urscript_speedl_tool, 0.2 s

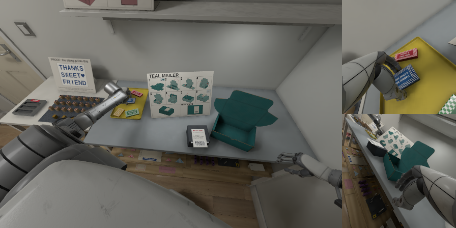R 546 631 178, -14 96 24, -48 -28 83, 28, tips 15 28 134, 26 72 135, 7 72 135, -11 43 71. L -335 697 689, 0 100 2, 1 2 -100, 63, tips 12 -10 133, 26 -90 136, 7 -89 135, -11 -44 71. Base. Head 28 52. Camera 717, 0 79 62, 100 0 0

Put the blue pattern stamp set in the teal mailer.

speedl(in_tool([0.000, 0.000, 0.000, 0.00, 0.00, 0.00]), a=5) # right
rq_move(187) # right
set_thumb([0.000, 0.000, 0.000]) # right
set_index([0.000, 0.000, 0.000]) # right
set_middle([0.000, 0.000, 0.000]) # right
set_ring([0.000, 0.000, 0.000]) # right
speedl(in_tool([0.000, 0.000, 0.000, 0.00, 0.00, 0.00]), a=5) # left
rq_move(148) # left
set_thumb([0.002, -0.009, 0.005]) # left
set_index([0.000, 0.012, 0.000]) # left
set_middle([0.000, 0.014, 0.000]) # left
set_ring([0.000, 0.000, 0.000]) # left
set_base([0.000, 0.000, 0.00])
set_head([0.00, 0.00])
